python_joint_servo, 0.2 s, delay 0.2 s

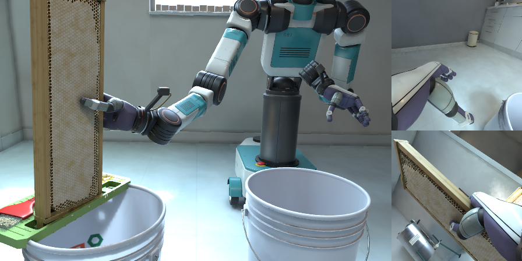R joints 57 22 10 46 67 44 26, 758 -610 600, 92 -35 20, -39 -88 27, 26, tips 18 40 120, 21 84 123, 3 78 126, -13 76 120, -28 79 107. L joints -2 12 -47 143 -66 -97 119, 382 121 497, 65 -12 -75, -18 -98 0, 93, tips 15 10 122, 21 -103 119, 4 -105 123, -13 -106 119, -28 -102 98. Torso joints 44. Camera 1421 -375 705, -97 0 -24, 0 100 2
right.servo_j([1.001, 0.392, 0.166, 0.809, 1.177, 0.767, 0.452])
right.gripper.move(0.026)
right.move_thumb(0.018, 0.040, 0.120)
right.move_index(0.021, 0.084, 0.123)
right.move_middle(0.003, 0.078, 0.126)
right.move_ring(-0.013, 0.076, 0.120)
right.move_little(-0.028, 0.079, 0.107)
left.servo_j([-0.043, 0.202, -0.821, 2.499, -1.152, -1.696, 2.069])
left.gripper.move(0.093)
left.move_thumb(0.015, 0.010, 0.122)
left.move_index(0.021, -0.103, 0.119)
left.move_middle(0.004, -0.105, 0.123)
left.move_ring(-0.013, -0.106, 0.119)
left.move_little(-0.028, -0.102, 0.098)
torso.move(0.044)

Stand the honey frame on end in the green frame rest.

right.servo_j([1.003, 0.391, 0.165, 0.807, 1.176, 0.768, 0.453])
right.gripper.move(0.055)
right.move_thumb(0.015, 0.017, 0.121)
right.move_index(0.021, 0.099, 0.120)
right.move_middle(0.004, 0.085, 0.124)
right.move_ring(-0.013, 0.086, 0.120)
right.move_little(-0.028, 0.084, 0.106)
left.servo_j([-0.044, 0.202, -0.820, 2.500, -1.152, -1.696, 2.069])
